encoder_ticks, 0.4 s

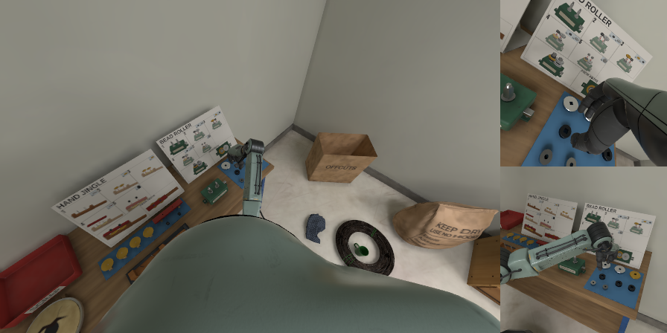R joints 16 19 89 26 -82 -42, 662 -57 105, -1 1 -100, 87 49 0, 43, tips 20 24 149, 31 87 150, 8 87 150, -14 49 79. Torso joints 726. Camera 100 -16 889, 55 -12 -82, -21 -98 0
2225,2265,3064,2339,1120,1567,43,20,24,149,31,87,150,8,87,150,-14,49,79,726

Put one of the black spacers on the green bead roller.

2229,2264,3055,2337,1129,1559,44,20,24,149,31,88,150,8,87,150,-14,49,79,726
